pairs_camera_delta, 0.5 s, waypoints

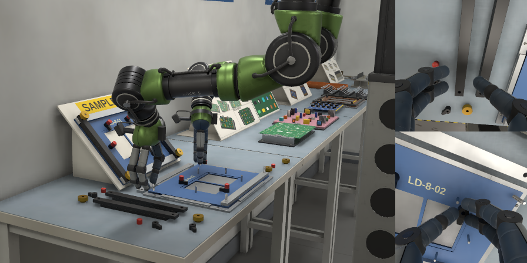R 7 76 1550, -3 98 22, 2 -22 98, 4, tips 0 -11 145, 12 9 147, -12 11 146. L -116 114 1241, -3 97 22, 44 -19 88, 31, tips 0 24 145, 12 -23 146, -12 -23 146. Base. Camera 468, 3 -98 -22

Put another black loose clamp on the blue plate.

R: position x=-5 y=+3 z=-4 rotation rx=-0.1 ry=+2.0 rz=+0.4 grip=-4 thumb thumb_x=+0 thumb_y=+4 thumb_z=-1 index index_x=+0 index_y=-4 index_z=-2 middle middle_x=+0 middle_y=-3 middle_z=-1 | L: position x=+0 y=+0 z=+0 grip=+1 thumb thumb_x=+0 thumb_y=+0 thumb_z=+0 index index_x=+0 index_y=-1 index_z=+0 middle middle_x=+0 middle_y=-1 middle_z=+0 | base forward=-1 left=+0 turn_left=+0.0
